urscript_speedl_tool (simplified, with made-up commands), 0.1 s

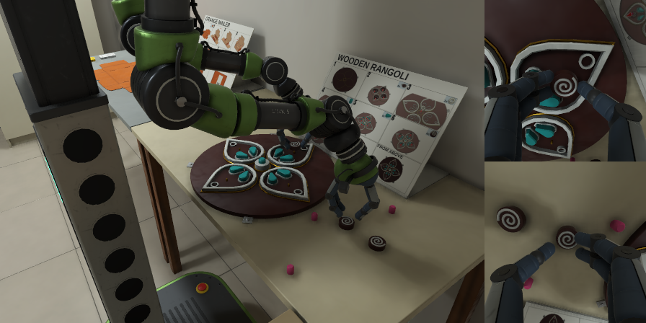R 222 552 646, 0 100 0, -88 0 48, 25, tips 0 -22 146, 12 20 146, -12 20 147. L 135 543 957, -1 100 0, 99 0 -13, 29, tips 0 24 146, 12 -22 147, -12 -22 147. Base. Camera 598, -2 53 85, 100 5 0

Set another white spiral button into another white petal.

right: speedl(in_tool([-0.004, 0.008, -0.002, 0.00, 0.00, 0.00]), a=5)
right: rq_move(204)
right: set_thumb([0.000, 0.000, 0.000])
right: set_index([0.000, 0.000, 0.000])
right: set_middle([0.000, 0.000, 0.000])
left: speedl(in_tool([0.007, -0.008, 0.006, 0.00, 0.00, 0.00]), a=5)
left: rq_move(227)
left: set_thumb([0.000, 0.000, 0.000])
left: set_index([0.000, 0.000, 0.000])
left: set_middle([0.000, 0.000, 0.000])
set_base([0.000, 0.000, 0.00])
